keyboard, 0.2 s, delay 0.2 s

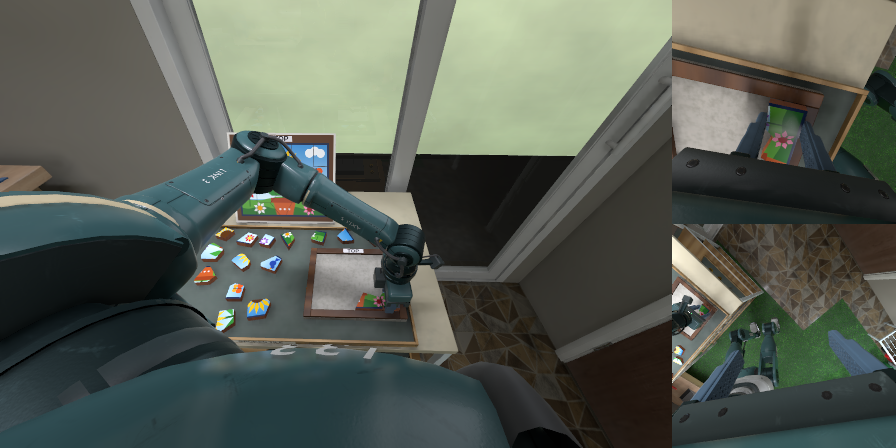R 444 88 34, 0 100 0, 85 0 -53, 110. L 128 552 279, 0 100 0, -3 0 -100, 42. Base. Head 32 46. Camera 1369, 0 72 70, 100 0 0

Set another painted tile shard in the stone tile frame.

L> f1 x10
